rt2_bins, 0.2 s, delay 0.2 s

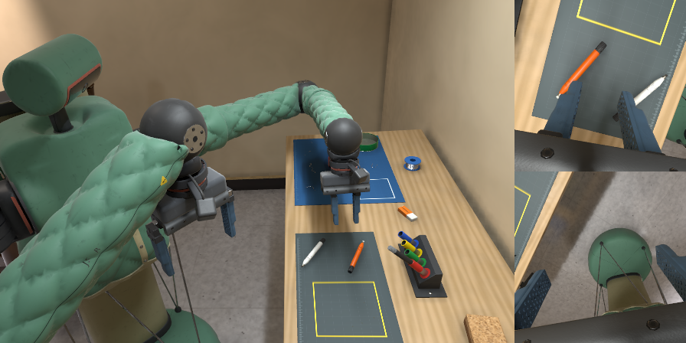R 541 44 330, 0 0 -100, 0 -100 0, 110. L 519 456 123, 23 -20 -95, -65 -76 0, 38. Camera 974 -157 759, -67 52 -54, 65 75 -9

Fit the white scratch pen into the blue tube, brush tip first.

0 128 128 128 128 128 128 0 109 127 112 121 123 84 155
